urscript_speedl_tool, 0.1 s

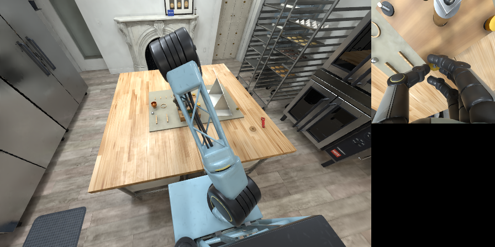R -35 704 759, 0 100 1, 89 0 -46, 20, tips 0 -19 175, 30 -5 172, 0 24 178, -30 -5 172. Base. Camera 1791, 0 77 64, 100 0 0

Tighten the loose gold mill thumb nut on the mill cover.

speedl(in_tool([-0.003, 0.009, 0.001, 0.01, 0.03, -0.74]), a=5)
rq_move(204)
set_thumb([0.000, -0.054, 0.004])
set_index([0.000, 0.087, 0.013])
set_middle([0.000, 0.037, -0.002])
set_ring([0.000, 0.087, 0.020])
set_base([0.000, 0.000, 0.00])
